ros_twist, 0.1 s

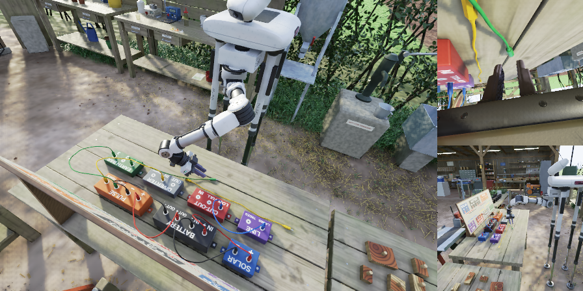R 667 57 58, -29 69 -67, -92 -40 -1, 22. Base. Camera 1208 311 854, -67 -24 -71, -42 90 9

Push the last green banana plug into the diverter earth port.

twist: {linear: {x: -0.052, y: 0.096, z: -0.102}, angular: {x: 0.09, y: -0.29, z: 0.08}}
gripper: {position: 0.022}
cmd_vel: {linear: {x: 0.000, y: 0.000}, angular: {z: 0.00}}
